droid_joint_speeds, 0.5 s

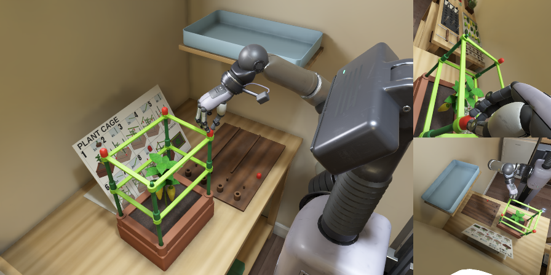R joints 119 72 100 115 -66 -80 1, 404 -159 1152, 5 2 -100, 66 75 4, 2, tips 14 33 104, 20 47 105, 5 48 105, -8 34 56. Torso joints 738. Base. Camera 87 392 1657, 39 -65 -65, -85 -52 1

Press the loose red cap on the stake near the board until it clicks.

[-0.02, -0.01, 0.03, -0.02, 0.00, -0.02, 0.00, 1.00, 0.001, 0.012, -0.005, -0.001, -0.007, -0.003, -0.001, -0.003, -0.004, 0.000, 0.002, -0.004, -0.002, 0.000, 0.000, 0.000]
